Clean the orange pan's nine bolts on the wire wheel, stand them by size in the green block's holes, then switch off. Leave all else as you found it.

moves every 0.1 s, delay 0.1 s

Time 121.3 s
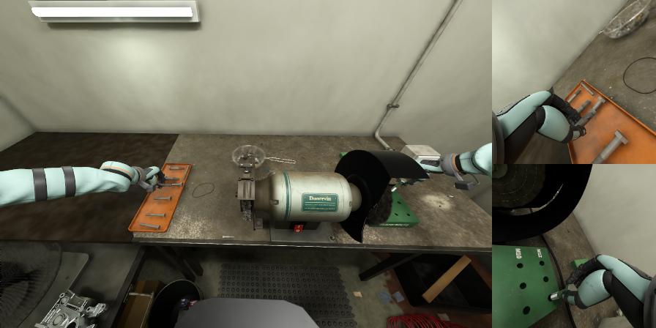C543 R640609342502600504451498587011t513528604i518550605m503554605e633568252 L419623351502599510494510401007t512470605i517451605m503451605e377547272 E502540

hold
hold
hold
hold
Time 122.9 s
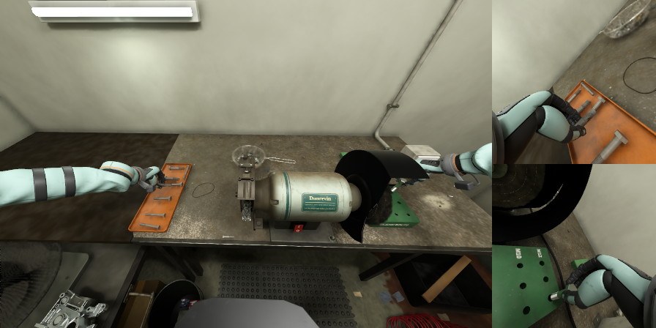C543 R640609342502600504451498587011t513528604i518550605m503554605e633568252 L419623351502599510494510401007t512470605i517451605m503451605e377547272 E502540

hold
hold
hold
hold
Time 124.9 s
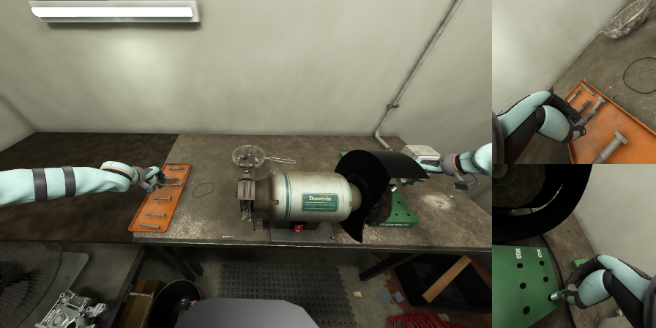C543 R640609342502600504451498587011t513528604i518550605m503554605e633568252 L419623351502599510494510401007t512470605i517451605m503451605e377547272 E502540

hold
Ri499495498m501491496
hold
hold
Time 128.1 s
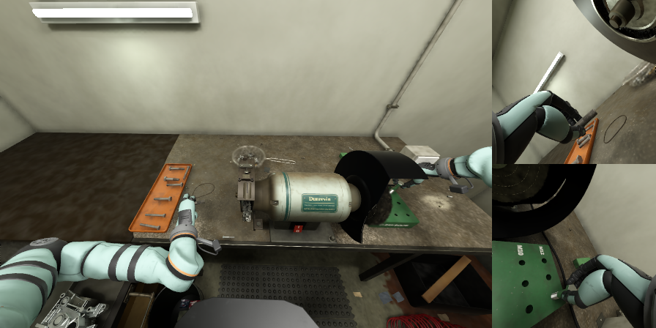C543 R640612342502600504451498587011t513528605i517550605m503553605e632570252 L461613321486568572515573434007t512470605i518451606m503451606e396600274 E502540

L544499464508517501500e524511512
L540497468506515501500e526509513
L536494472505512502500e527508512
L531495482503508502500
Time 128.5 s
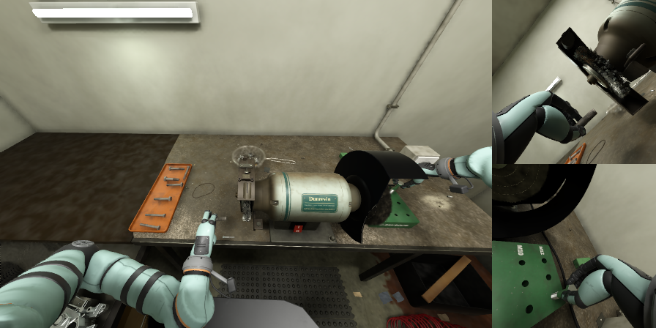C543 R640613342502600503451498587011t513528605i517550605m503553605e632570253 L480611306504558581501581442007t512470605i518451606m503451605e407606277 E502540

L527498491502505501500
L521499497
L514499501
L508500501
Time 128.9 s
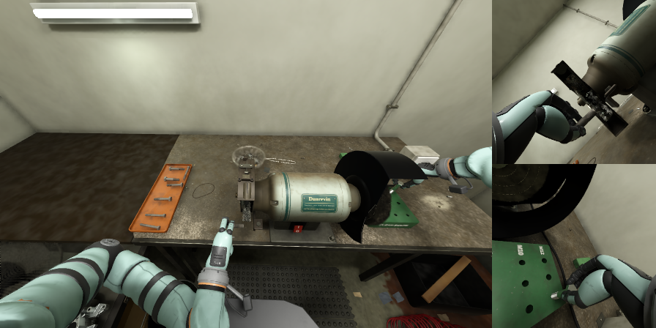C543 R640613342502600503451498587011t513528605i517550605m503553605e632570253 L492609301509555583495583445007t512470605i518451606m503451605e417610279 E502540

L503501501
Rt498511496i500497499 L501501500
hold
hold
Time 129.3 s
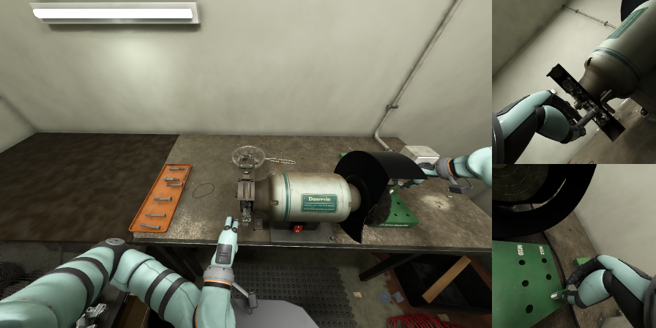C543 R640613342502600504451498587011t513528605i517550605m503553605e632570253 L494609302509555583495583445007t512470605i518451606m503451605e419610280 E502540

hold
hold
hold
L499501499
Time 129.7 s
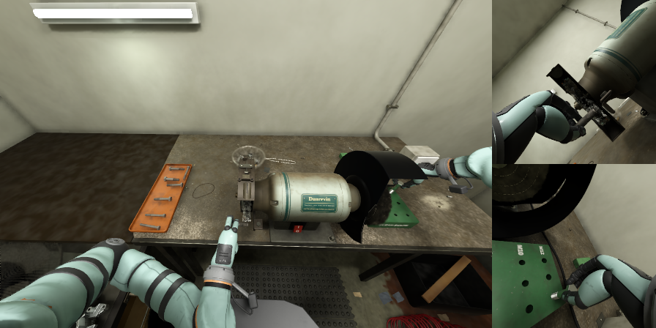C543 R640613342502600504451498587011t512528604i517550605m503554605e632570253 L494609302509555583495583445007t512470605i518451606m503451605e419610280 E502540

Rt499512496i500496498m501492497
hold
Ri500496499
Rt500512496
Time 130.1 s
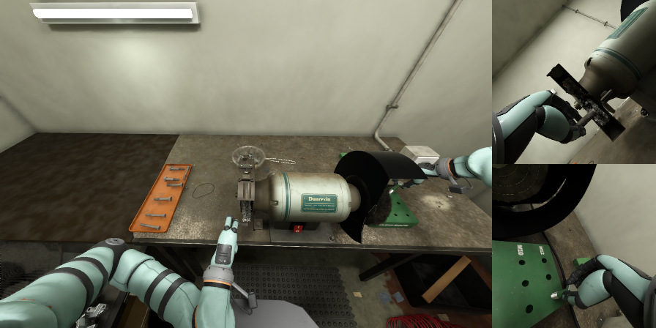C543 R640613342502600504451498587011t512528604i518550604m503554605e632570253 L494609302509555583495583445007t512470605i518451606m503451605e419610280 E502540

hold
hold
hold
hold
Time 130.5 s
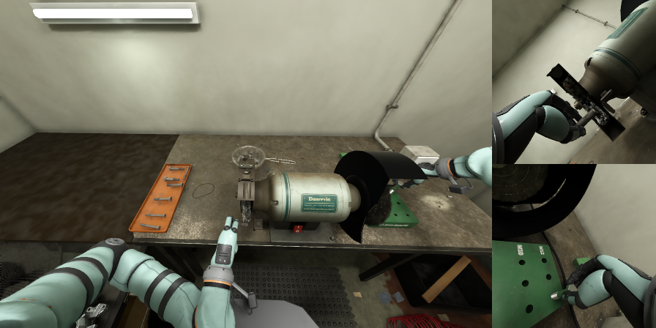C543 R640613342502600504451498587011t512528604i518550605m504554605e632570253 L494609302509555583495583445007t512470605i518451606m503451605e419610280 E502540

hold
hold
hold
hold
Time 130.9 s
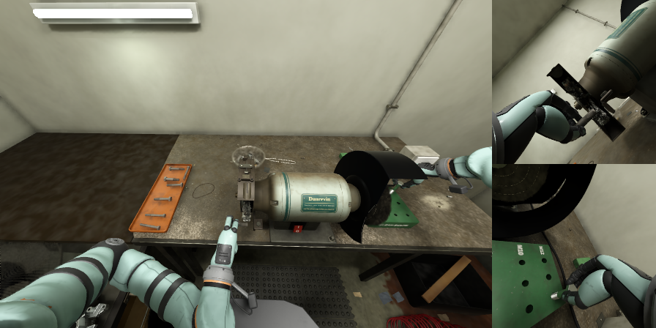C543 R640613342502600504451498587011t512528604i518550605m504554605e632570253 L494609302509555583495583445007t512470605i518451606m503451605e419610280 E502540

Lt503483494i500511496m501507497
hold
hold
hold
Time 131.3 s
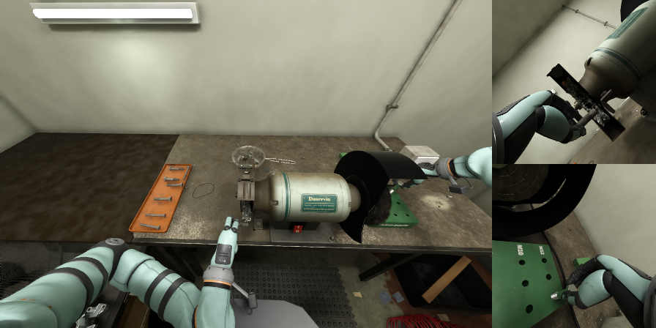C543 R640613342502600504451498587011t512528604i518550605m504554605e632570253 L494609302509555583495583445007t513470605i519451606m503451605e419610280 E502540

hold
hold
hold
hold
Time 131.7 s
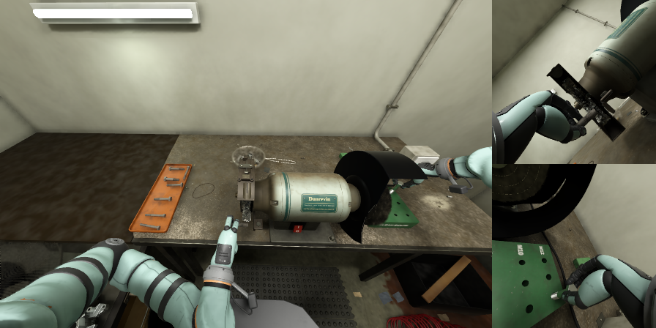C543 R640613342502600504451498587011t512528604i518550605m504554605e632570253 L494609302509555583495583445007t513470605i519452606m503451605e419610280 E502540

hold
hold
Rt501512496
hold
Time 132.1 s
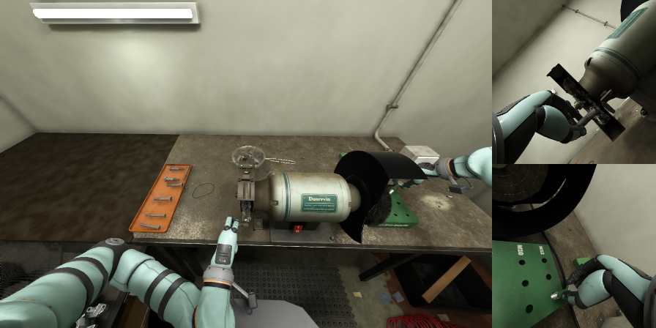C543 R640613342502600504451498587011t512528604i518550605m504554605e632570253 L494609302509555583495583445007t513470605i519452606m503451605e419610280 E502540

hold
hold
hold
hold
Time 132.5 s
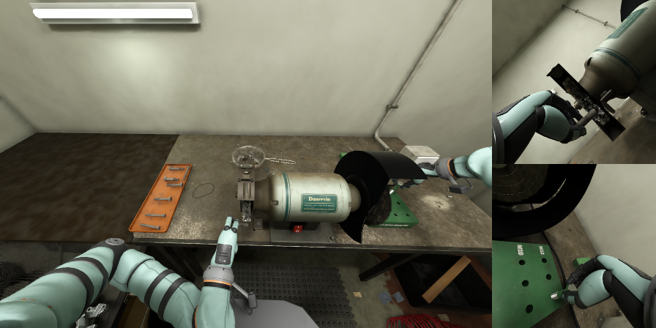C543 R640613342502600504451498587011t513528604i518550605m504554605e632570253 L494609302509555583495583445007t513470605i519452606m503451605e419610280 E502540

hold
hold
hold
hold
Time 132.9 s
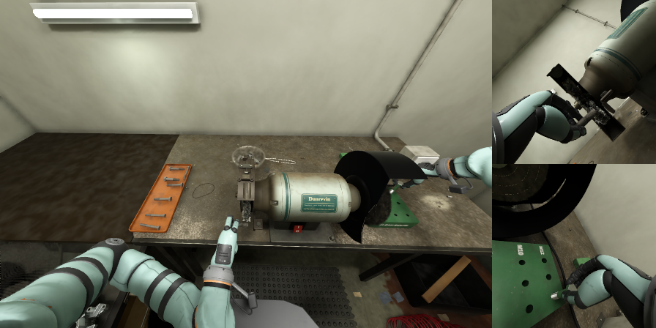C543 R640613342502600504451498587011t513528604i518550605m504554605e632570253 L494609302509555583495583445007t513470605i519452606m503451605e419610280 E502540

hold
hold
hold
hold
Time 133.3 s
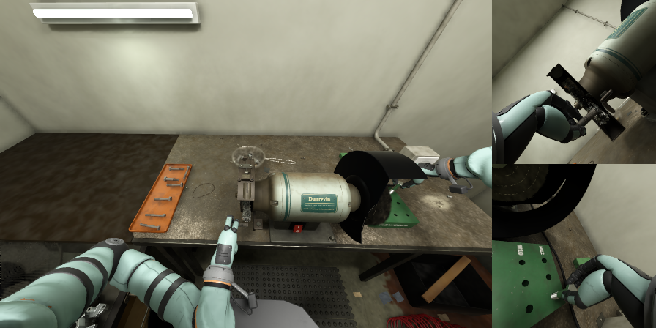C543 R640613342502600504451498587011t513528604i518550605m504554605e632570253 L494609302509555583495583445007t513470605i519452606m503451605e419610280 E502540

hold
hold
hold
R500503500 L500501500
